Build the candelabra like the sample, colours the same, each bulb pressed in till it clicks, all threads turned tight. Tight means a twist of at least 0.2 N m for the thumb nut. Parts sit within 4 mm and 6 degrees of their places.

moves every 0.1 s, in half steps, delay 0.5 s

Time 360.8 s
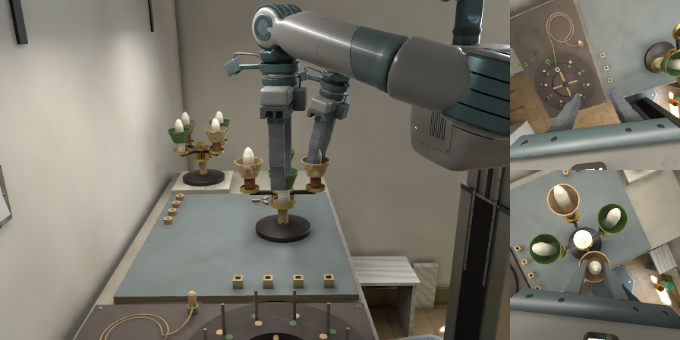C519 R537591527480597515559500581036e516511593 L510574442500600500522500598070e575527392

R500390522498500498534e526438546
R494384549495500494500e526448584
R489394577493500489500e523468620
R485418604489500485500
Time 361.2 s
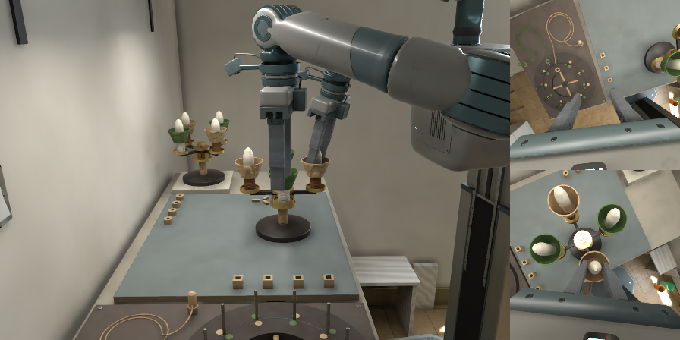C519 R537591527479597515559500581036e516510592 L510574442500600500521500598070e575527392

R483438622488500483500
R482456632486500481500
R482468636486500481500
R482480632488500481500e547554664
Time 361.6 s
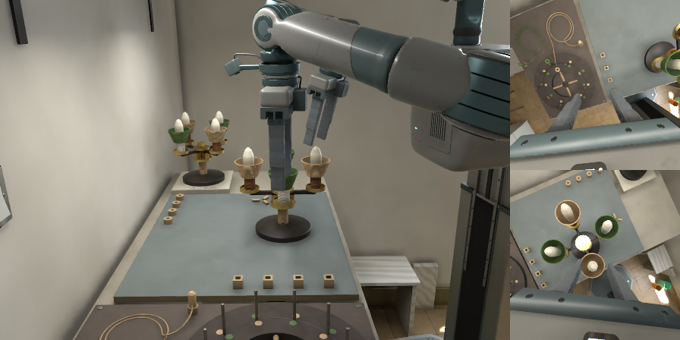C519 R536576529480597514559500581070e520501599 L510574442500600500522500598070e575528392

R483490622488500483500e549556642
R489504595493500487500e542546611
R492512565495500490500e529536572
R497514536e513524537
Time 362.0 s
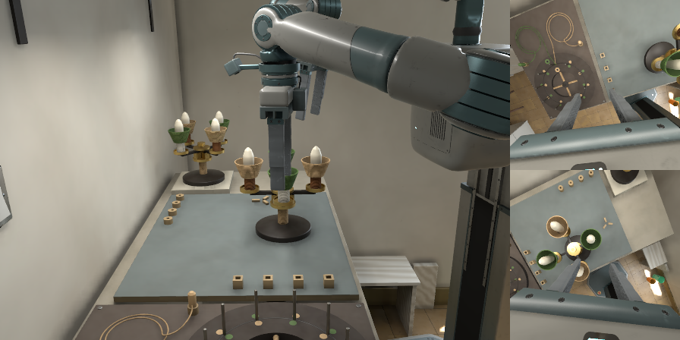C519 R533564549490599507558501581070e525504631 L510574442500600500522500598070e575527392

Re503516514
hold
hold
hold
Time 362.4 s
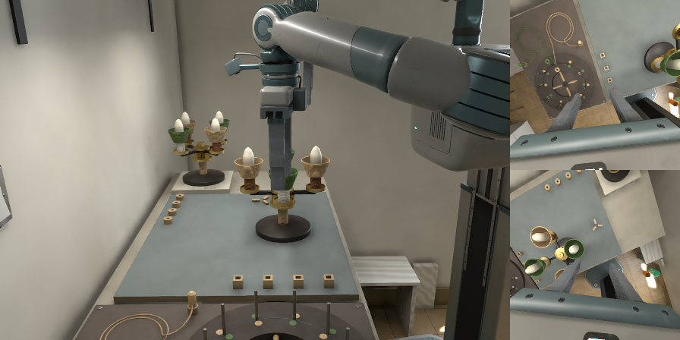C519 R530562565498600501558501581070e531510648 L510574442500600500521500598070e575528392

hold
hold
R502498500
hold
